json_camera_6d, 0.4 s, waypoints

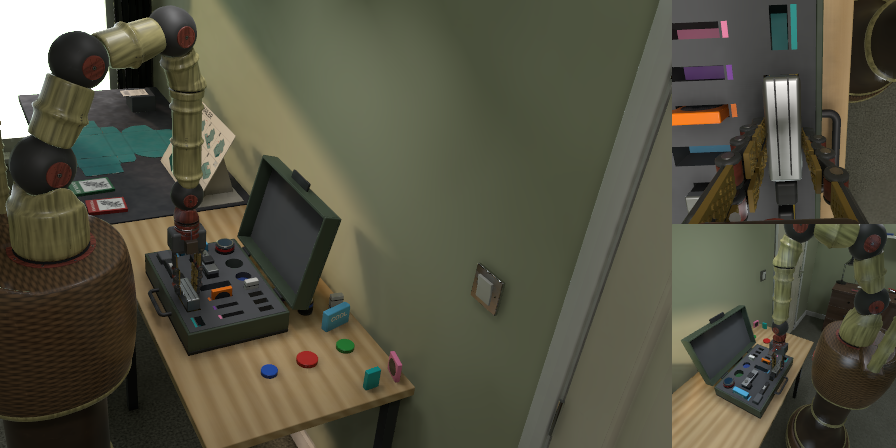R -405 167 1891, -11 87 48, -87 15 -46, 35. Base. Camera 1209, 10 -87 -48
{"arm": {"position": [-0.405, 0.167, 1.891], "rotation": [0.473, 0.469, -0.746, -0.874, 0.147, -0.463], "gripper": 0.035}, "base": [0.000, 0.000, 0.000]}

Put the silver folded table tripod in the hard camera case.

{"arm": {"position": [-0.405, 0.175, 1.896], "rotation": [0.473, 0.469, -0.746, -0.874, 0.147, -0.463], "gripper": 0.027}, "base": [0.000, 0.000, 0.000]}
